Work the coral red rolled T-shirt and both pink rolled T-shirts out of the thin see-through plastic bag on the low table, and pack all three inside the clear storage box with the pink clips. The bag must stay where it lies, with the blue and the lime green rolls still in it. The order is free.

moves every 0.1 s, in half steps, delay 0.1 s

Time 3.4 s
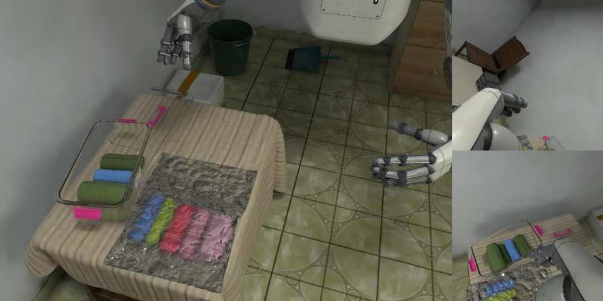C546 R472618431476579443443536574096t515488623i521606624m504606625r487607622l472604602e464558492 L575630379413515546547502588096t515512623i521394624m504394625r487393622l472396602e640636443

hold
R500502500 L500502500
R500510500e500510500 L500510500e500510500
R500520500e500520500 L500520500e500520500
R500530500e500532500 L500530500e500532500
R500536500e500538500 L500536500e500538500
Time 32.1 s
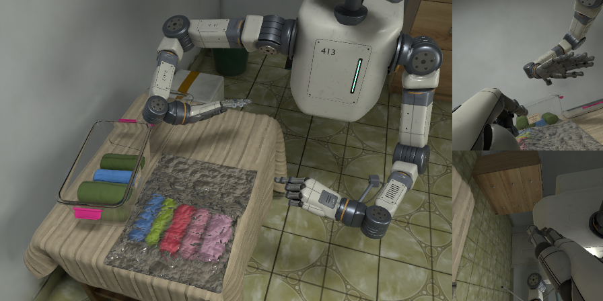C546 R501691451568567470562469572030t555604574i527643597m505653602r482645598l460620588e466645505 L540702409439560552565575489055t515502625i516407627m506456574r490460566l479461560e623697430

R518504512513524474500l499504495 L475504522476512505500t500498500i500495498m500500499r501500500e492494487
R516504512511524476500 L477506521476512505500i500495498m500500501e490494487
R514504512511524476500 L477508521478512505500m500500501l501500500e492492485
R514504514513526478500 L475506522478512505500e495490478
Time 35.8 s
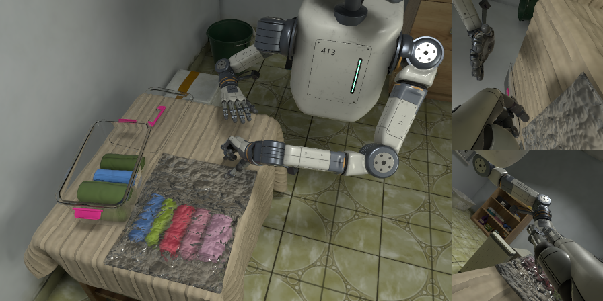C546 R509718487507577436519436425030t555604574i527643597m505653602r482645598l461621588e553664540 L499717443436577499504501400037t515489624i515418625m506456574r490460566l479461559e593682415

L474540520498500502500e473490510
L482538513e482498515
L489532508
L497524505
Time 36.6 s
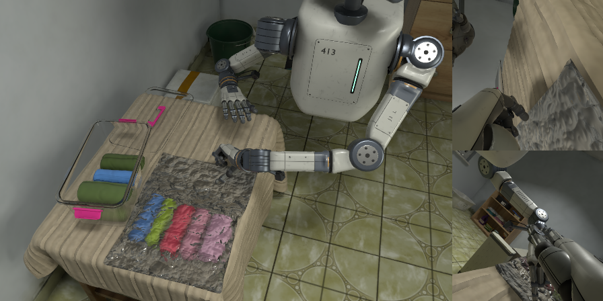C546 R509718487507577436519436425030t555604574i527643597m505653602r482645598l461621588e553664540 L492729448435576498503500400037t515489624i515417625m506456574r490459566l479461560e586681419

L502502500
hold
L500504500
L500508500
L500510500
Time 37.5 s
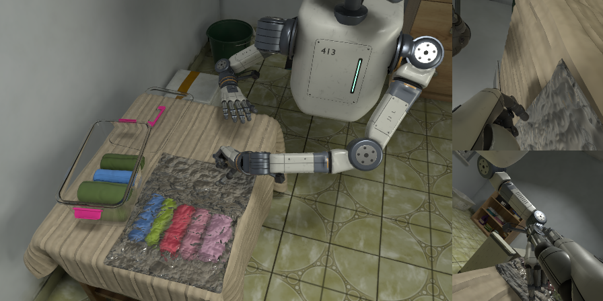C546 R509718487507577436519436425030t555604574i527643597m505653602r482645598l461621588e553664540 L492732448436576499502500400037t515489624i515417625m506456574r490459566l479461560e586682420

L500510500
Rl499504495 L500500500
hold
Li500499501
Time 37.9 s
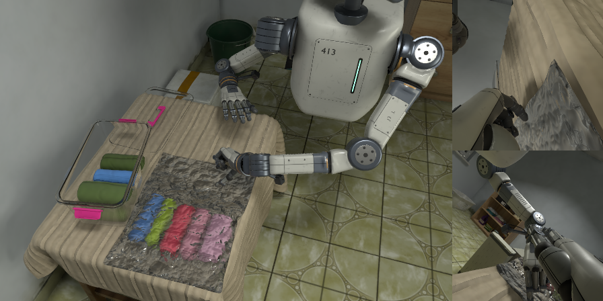C546 R509718487507577436519436425030t555604574i527643597m505653602r482645598l461619590e553664540 L492733448435576499502500400038t514489624i515417625m506456574r490459566l479461560e586682421

Lt501500500
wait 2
Lt501498500
Lt501493500i501506500m500500499r500500498l500500499
Lt501487499i501512499m500500497r500500497l500500497
L500502500t502480497i502519497
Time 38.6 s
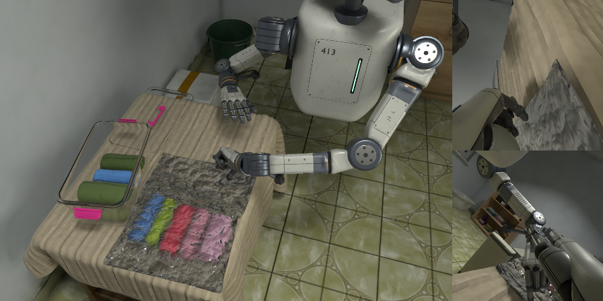C546 R509718487507577436519436425030t555604574i527643597m505653602r482645598l461620588e553664540 L492733448435576499502500400036t515488624i515418626m506456574r490459566l479461559e586682421

L500504500t502481497i502518497m500500497r500500497l501500497
Lt501489498i501510498m500500497r500500497
Lt501496500i500503500m500500497l501499498
Lt500500501i499499501m500500497r500500497l500500498
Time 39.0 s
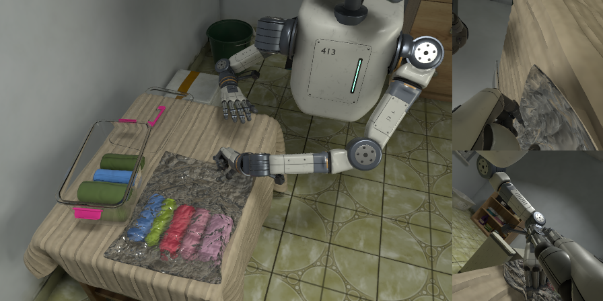C546 R509718487507577436519436425030t555604574i527643597m505653602r482645598l461621588e553664540 L492733448435576499502500400008t515469622i517436623m506456570r490460562l479461556e586682421

Lt500501501i499498501l500500498
Lt500504501i499496501m500500501r500499500l501500500
Lt500509501i499492501m500499503r500500502l501501502
Lt500512501i499489501m500500504r500500506l500501505
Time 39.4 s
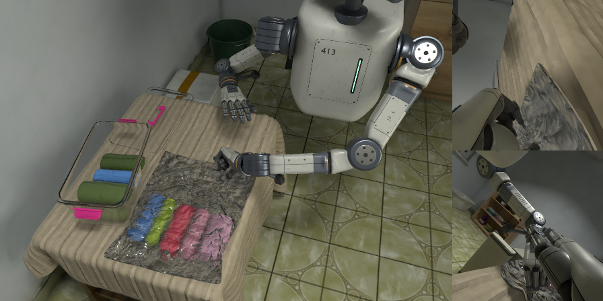C546 R509718487507577436519436425030t555604574i527643597m505653602r482645598l461621588e553664540 L492733448435576499502500400008t515469623i516436624m506456567r490460560l479460554e586682421

Lt501511501i500490501m500499504
Lt501509501i500492501m500500502
Lt501507501i500494501m500500502l500500501
Lt501506501m500501503r500500501l500500501
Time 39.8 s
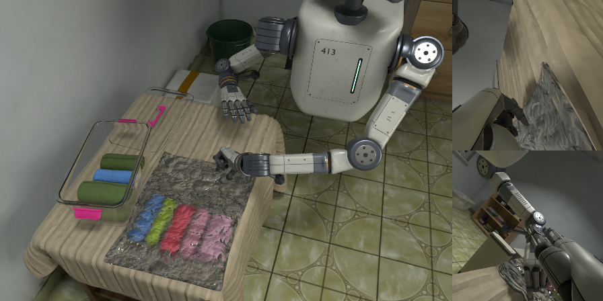C546 R509718487507577436519436425030t555604574i527643597m505653602r482645598l461621588e553664540 L492733448435576499502500400026t514481624i515425625m506456572r490460565l479461559e586682421

Lt501500500i500499500
Lt502490499i501508499m499500500r500500499l500499500
L500504498t502482497i502516497m500500497r500500497l501499498
Lt502477495i502521495
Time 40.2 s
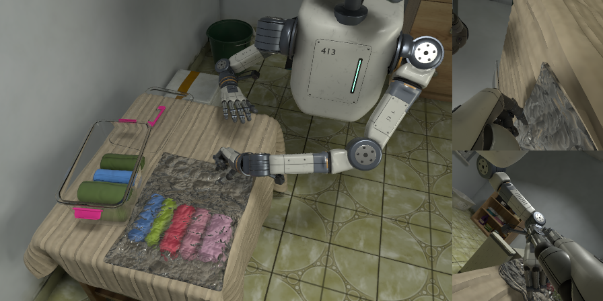C546 R509718487507577436519436425030t555604574i527643597m505653602r482645598l461621588e553664540 L492733448435576499502500400023t514479624i515427625m506457574r490460565l478461559e586682421

Lt502482496i502518496m500500497r500500497l501500497
Lt502487497i502513497m500500497r500500497
Lt501491498i501508498m500500497r500500497l500500498
Lt501491498i501508498m500500497r500500497l500500498
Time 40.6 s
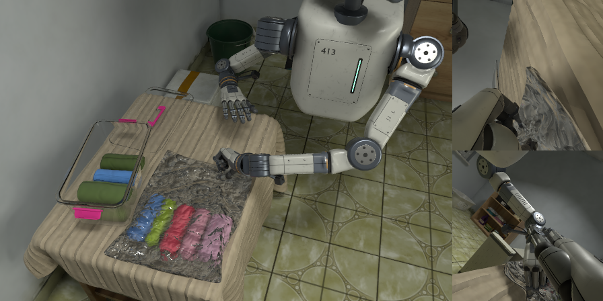C546 R509718487507577436519436425030t555604574i527643597m505653602r482645598l461621588e553664540 L492733448435576499502500400000t515461621i517444622m506457569r490460561l479461556e586682421

Lt502491497i501509497m500500497r500500497l500500498
Rl500499500 Lt502491497m500500497l500499498
L500504500t502490497i502510497m500500497r500499498l500499498
Rl500499500 Lt502489497l500499498
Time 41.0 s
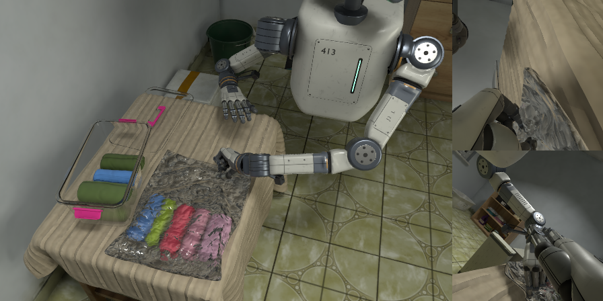C546 R509718487507577436519436425030t555604574i527643597m505653602r482645598l461620589e553664540 L492733448435576499502500400000t515460621i517445622m506457566r491460558l479460553e586682421

Rl499504495 L500502500i502511496m500499498
Lt502488496i501512496r499499499l500499499
Li501512495m500499499l500499499
Lt502487495i502513495m500499499r499499499
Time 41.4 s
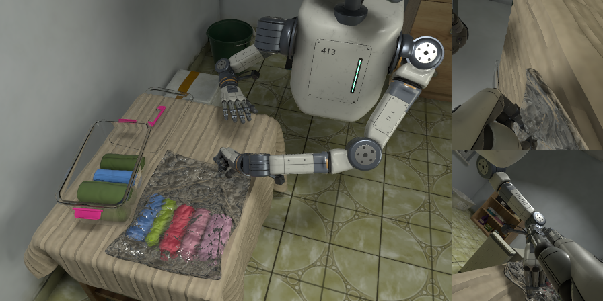C546 R509718487507577436519436425030t555604574i527643597m505653602r482645598l461620589e553664540 L492733448435576499502500400000t515460622i517446623m506456563r490459557l478459551e586682421

Lr500499499
Lr500498499
hold
Lt502486495
hold
Li502513495
hold
hold
Li502514494
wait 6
L500498498
L499494496
L499488492
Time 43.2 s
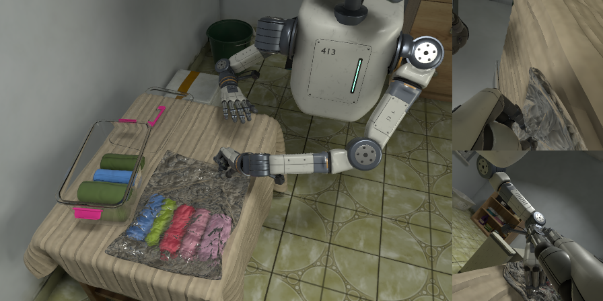C546 R509718487507577436519436425030t555604574i527643597m505653602r482645598l460621588e553664540 L492733448435576499502500400000t515460622i517446624m506455562r490457556l478458551e586682421

L496482488t502485494e496484484
L494478489e495480478
L494476489e495480480
L496474488500500498500e496486486
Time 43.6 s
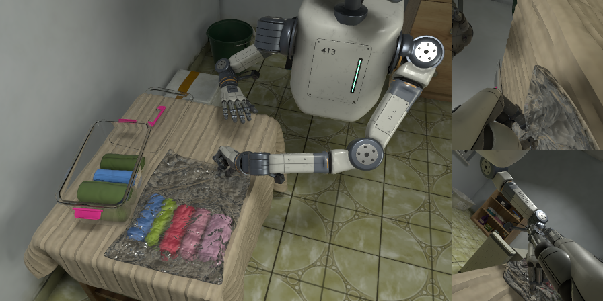C546 R509718487507577436519436425030t555604574i527643597m505653602r482645598l460621588e553664540 L492729446436577499502500400000t515459622i518446624m506455562r490457556l478458551e585679418

L496476488e499488490
L497478490e499490490
L497478490
L497484492
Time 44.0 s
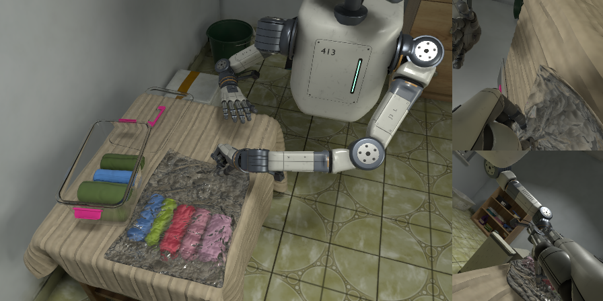C546 R509718487507577436519436425030t555604574i527643597m505653602r482645598l460621588e553664540 L491724444436577498502500400000t515459622i518446624m506455562r490457556l478458551e585676415

Rl500499500 L497490494
hold
Rl500502497 L500498498
Rl499504495
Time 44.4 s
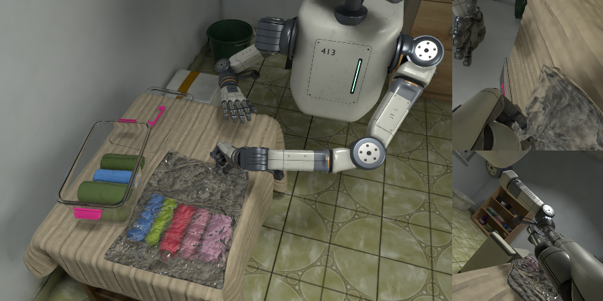C546 R509718487507577436519436425030t555604574i527643597m505653602r482645598l461619590e553664540 L491722442436577498502500400000t515459622i518446624m506455562r490457556l478458551e584675414

hold
hold
hold
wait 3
R500492500e500492500 L500492500e502492500
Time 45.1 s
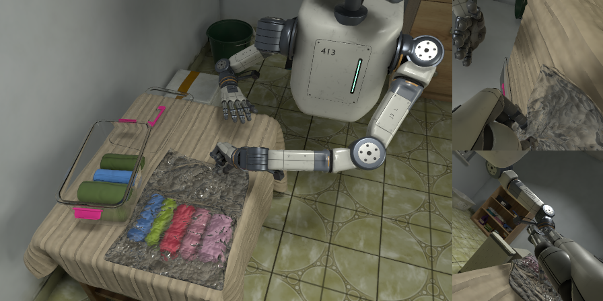C546 R509718487507577436519436425030t555604574i527643597m505653602r482645598l460620588e553664540 L491722442436577498502500400000t515459622i518446624m506455562r490457556l478458551e584675414

R500478500e500478500 L500478500e500478500
R500464500e500464500 L500464500e500464500
R500454500e502456502 L500454500e502456498
R500450500e502454502 L500450500e501456496
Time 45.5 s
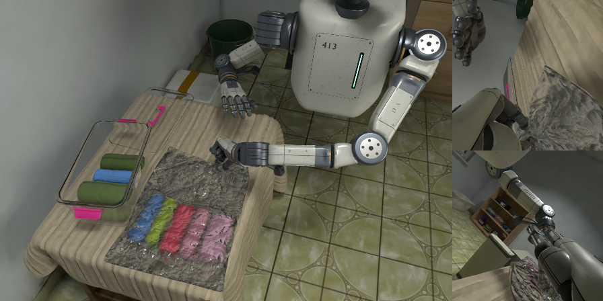C546 R509712487507577436519436425030t555604574i527643597m505653602r482645598l460620588e553660540 L491716442436577498502500400000t515459622i518446624m506455562r490457556l478458551e584671414

R500456500e502458502 L500456500e502460498
R500460500e500462500 L500460500e500462500
R500462500e500462500 L500462500e500462500
R500464500e500462498 L500464502e500462502
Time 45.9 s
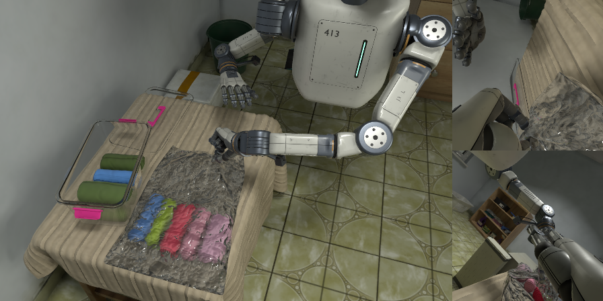C546 R508702487507577436519436425030t555604574i527643597m505653602r482645598l460621588e554650540 L491706442436577498503500400000t515459622i518446624m506455562r490457556l478458551e584662413

R500464500e500462500 L500462500e500460502
R500458500e500458500 L500458500e500458500
R500458500e500458500 L500458500e500458500
R500462500e500460500 L500462502e500460500
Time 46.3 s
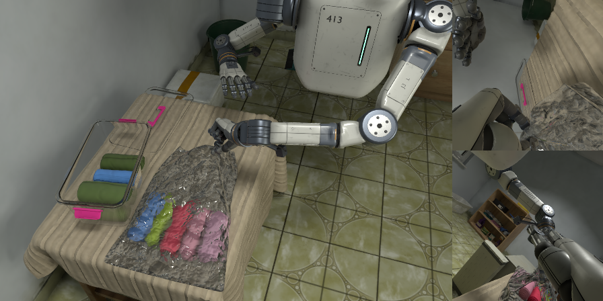C546 R508693487507577436519436425030t555604574i527643597m505653602r482645598l460621588e553642540 L491697442436577498502500400000t515459622i518446624m506455562r490457556l478458551e584653414

R500470500e498466498 L500470502e501464504
R500482500e498478498 L500482500e501474504
hold
hold
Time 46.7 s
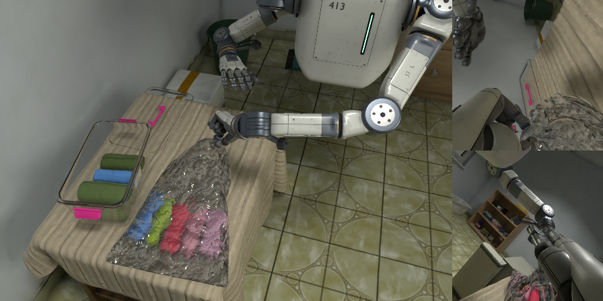C546 R509688487507577436519436425030t555604574i527643597m505653602r482645598l460621588e553634540 L491692442436577498503500400000t515459622i518446624m506455562r490457556l478458551e584646414

hold
hold
R500500500 L500498500
hold
